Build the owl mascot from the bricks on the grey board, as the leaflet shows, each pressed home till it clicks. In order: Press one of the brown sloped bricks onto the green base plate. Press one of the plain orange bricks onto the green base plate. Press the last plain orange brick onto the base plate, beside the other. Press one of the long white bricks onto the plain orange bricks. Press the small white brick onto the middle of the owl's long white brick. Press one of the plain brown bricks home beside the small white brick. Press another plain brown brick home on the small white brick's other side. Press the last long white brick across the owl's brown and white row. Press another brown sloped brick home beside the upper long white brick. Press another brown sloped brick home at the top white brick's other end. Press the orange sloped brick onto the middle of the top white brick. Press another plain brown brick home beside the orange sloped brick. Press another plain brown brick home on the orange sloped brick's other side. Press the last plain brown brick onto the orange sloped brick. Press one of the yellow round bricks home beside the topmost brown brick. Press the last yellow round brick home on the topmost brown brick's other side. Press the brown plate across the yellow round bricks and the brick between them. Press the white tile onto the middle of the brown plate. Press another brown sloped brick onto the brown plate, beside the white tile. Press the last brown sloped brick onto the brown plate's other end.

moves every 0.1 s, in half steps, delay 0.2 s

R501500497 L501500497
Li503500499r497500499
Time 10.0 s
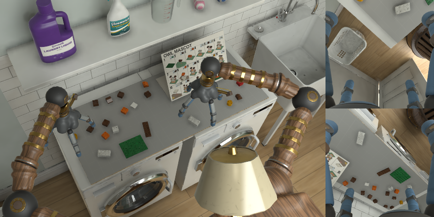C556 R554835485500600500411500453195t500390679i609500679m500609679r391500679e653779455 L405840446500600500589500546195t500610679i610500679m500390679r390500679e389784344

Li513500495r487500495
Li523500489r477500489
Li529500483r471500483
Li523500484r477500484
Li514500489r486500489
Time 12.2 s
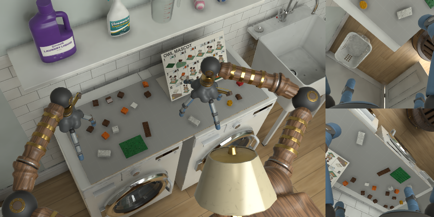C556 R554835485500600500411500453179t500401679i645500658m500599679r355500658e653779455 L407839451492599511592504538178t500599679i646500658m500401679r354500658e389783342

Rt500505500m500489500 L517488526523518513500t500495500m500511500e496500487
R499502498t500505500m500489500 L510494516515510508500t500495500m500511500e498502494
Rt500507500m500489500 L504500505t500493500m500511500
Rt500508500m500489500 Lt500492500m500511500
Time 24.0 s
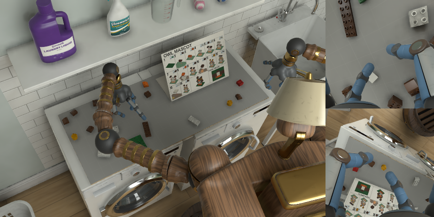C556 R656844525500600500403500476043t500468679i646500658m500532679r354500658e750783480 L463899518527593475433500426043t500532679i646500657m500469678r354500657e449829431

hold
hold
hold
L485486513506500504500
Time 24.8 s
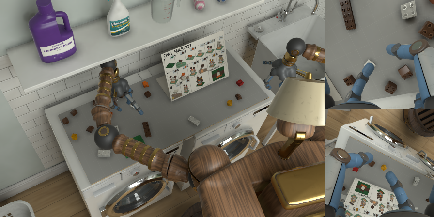C556 R656844525500600500403500476043t500468679i646500658m500532679r354500658e750783480 L455891525520596482433500426043t500532679i646500657m500469678r354500657e449823433

L441540549523500526500
L466544530516500518500
L485538513510500511500
L498524501506500506500
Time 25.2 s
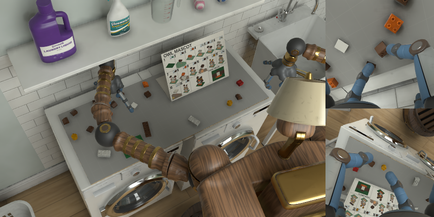C556 R656844525500600500403500476043t500468679i646500658m500532679r354500658e750783480 L442898537503600497432500426043t500532679i646500657m500469678r354500657e450823435

hold
hold
hold
L499520498
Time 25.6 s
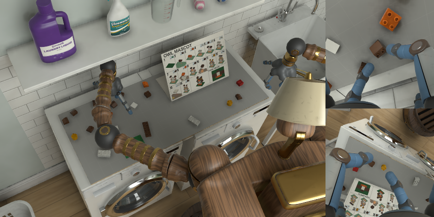C556 R656844525500600500403500476043t500468679i646500658m500532679r354500658e750783480 L442901537500600500432500426043t500532679i646500657m500469678r354500657e450825433

L499536498t500497500m500502500
L501536497t500495500m500504500
L501526497t500495500e503506503
L501514497t500495500m500504500
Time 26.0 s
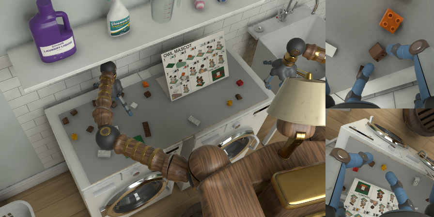C556 R656844525500600500403500476043t500468679i646500658m500532679r354500658e750783480 L441907537500600500432500426040t500529679i646500657m500470679r354500657e450828434

L501504497t500495500m500504500
L501502497t500495500m500504500
Lt500495500m500504500
Lt500496498i499500501m500505498r501500501
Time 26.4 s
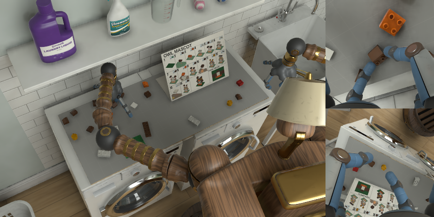C556 R656844525500600500403500476043t500468679i646500658m500532679r354500658e750783480 L442908537500600500432500426030t500523679i646500657m500474679r354500657e450828434

Lt500488493i495500505m500518490r505500505
Lt500480487i492500506m500530481r508500506
L502496499t500478486i492500506m500533479r508500506
L502472499i492500506r508500506
L502446493501494502500i492500506r508500506
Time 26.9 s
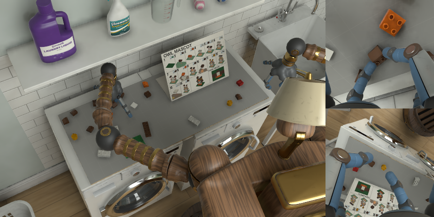C556 R656844525500600500403500476043t500468679i646500658m500532679r354500658e750783480 L442908537500600500433500426025t500521678i639500663m500476678r361500663e450828434

L513436462500468500500i492500505m500533479r508500505
L527442430500442500500i492500505r508500505
L531462418500428500500i492500505r508500505
L530484418499422498500i492500505r508500505
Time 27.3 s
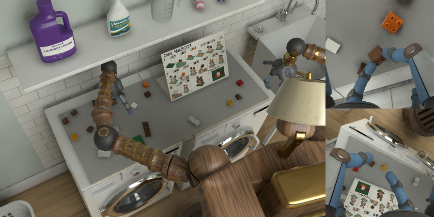C556 R656844525500600500403500476043t500468679i646500658m500532679r354500658e750783480 L443897532500600500446500416025t500520678i630500669m500476678r369500669e445824425

L530496425499420496500i491500505r509500505
L528500427499418496500i492500504r508500504
L528502427499418498500e491524442
L528502427497418499500i496500502r505500502e493522441
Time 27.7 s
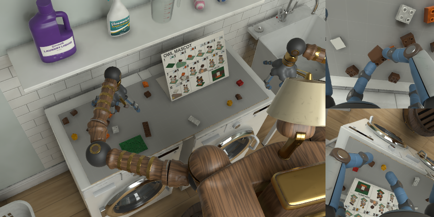C556 R656844525500600500403500476043t500468679i646500658m500532679r354500658e750783480 L450893515499600501501501400025t500520678i621500675m500476678r379500674e441830409

L530504425497418497500e495526442
L531506422499416496500e500536437
L530510420499416498500e504538435
L530516420499424498500e501520434
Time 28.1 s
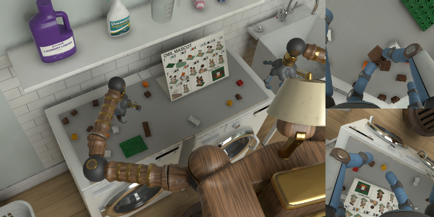C556 R656844525500600500403500476043t500468679i646500658m500532679r354500658e750783480 L455894499499600500560501420025t500520678i616500677m500476678r384500677e440836395

L528522427497438499500e503520440
L521526449497458499500e506522462
L514528472499476498500
L506518487499488498500
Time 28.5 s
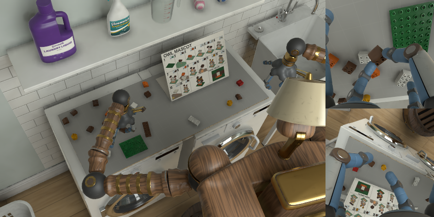C556 R656844525500600500403500476043t500468679i646500658m500532679r354500658e750783480 L461897484499600500592501461025t500520678i616500677m500476678r385500677e441841381

hold
hold
hold
R501496497 L502494499
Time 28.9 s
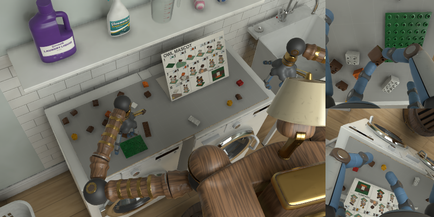C556 R656844525500600500403500476043t500468679i646500658m500532679r354500658e749783480 L462900481500600500595500469025t500520678i616500677m500476678r385500677e441843380

R501482497e498482501 L502482499e499478504
R501466497e499464503 L501466497e499462503
R501454497e498454501 L499454498e499452503
R501452497e498456501 L499452498e499456504
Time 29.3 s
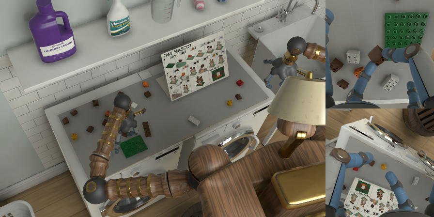C556 R656839525500600500403500476043t500468679i646500658m500532679r354500658e749779480 L462895481500600500595500468025t500520678i616500677m500476678r385500677e441839380

R502454499e498456501 L501454497e499456504
R502460499e499458503 L501458497e499458503
R501462497e499460503 L501462497e499458503
R501462497e499460503 L501464497e499460504
